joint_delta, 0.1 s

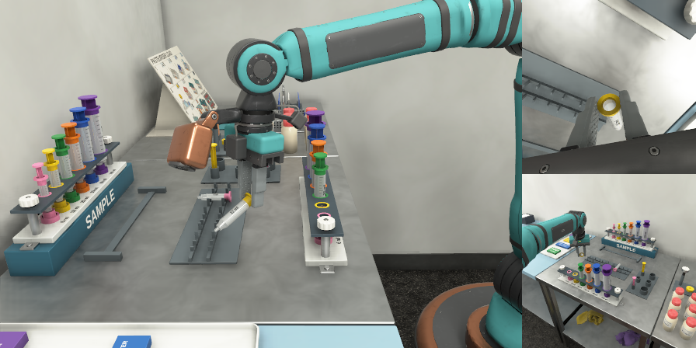R joints 5 5 93 1 76 -23, 730 -54 108, 9 2 -100, -31 95 -1, 26. Camera 941 641 430, -29 -88 -36, -94 33 -4

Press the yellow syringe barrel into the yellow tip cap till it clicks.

R481507473443620354474
